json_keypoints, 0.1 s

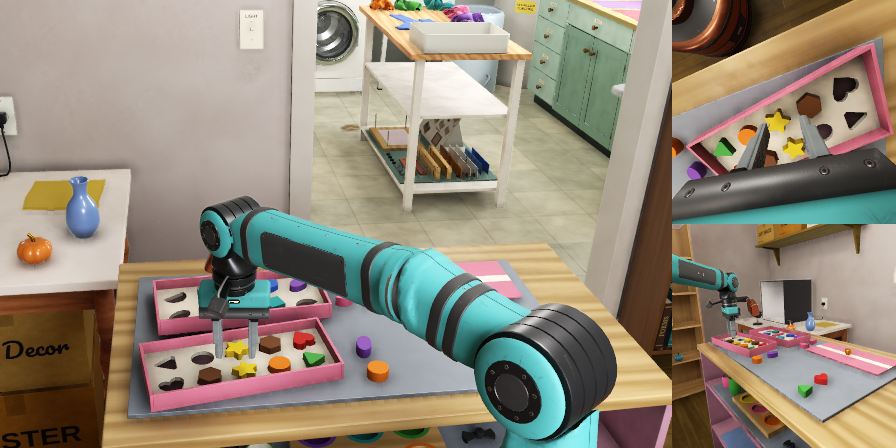R 548 425 80, 0 0 -100, -1 100 0, 42. Base. Camera -560 338 852, 90 -5 -44, -4 -100 4
{"arm": {"points": [548.2, 425.1, 199.8, 548.3, 393.7, 79.8, 547.5, 456.1, 79.7]}, "base": [0.0, 0.0, 0.000]}

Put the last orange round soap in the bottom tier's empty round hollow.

{"arm": {"points": [555.0, 352.1, 204.4, 555.6, 318.0, 84.5, 555.9, 385.5, 84.3]}, "base": [-0.2, 0.0, 0.000]}
